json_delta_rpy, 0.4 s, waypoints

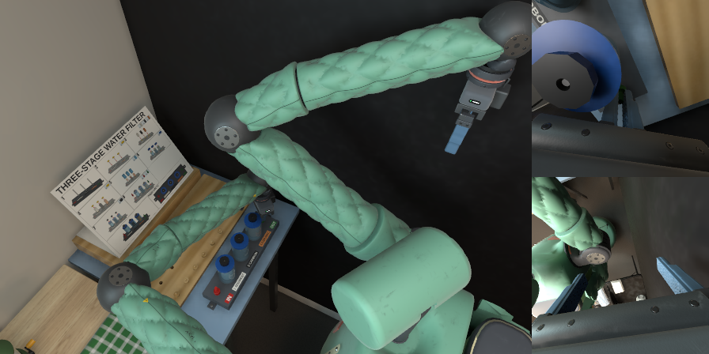R 102 -364 1522, 0 0 -100, 0 -100 0, 110. L 554 -316 934, 0 0 -100, 80 -60 0, 8. Base. Camera 133 316 2059, 34 -54 -77, -86 -51 -2

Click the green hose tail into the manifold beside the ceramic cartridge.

{"right": {"position": {"x": 0.2, "y": -0.6, "z": -0.1}}, "left": {"position": {"x": 0.6, "y": 0.2, "z": -14.3}, "rotation": {"roll": 0.1, "pitch": 0.1, "yaw": 0.0}, "grip": 0.00}}
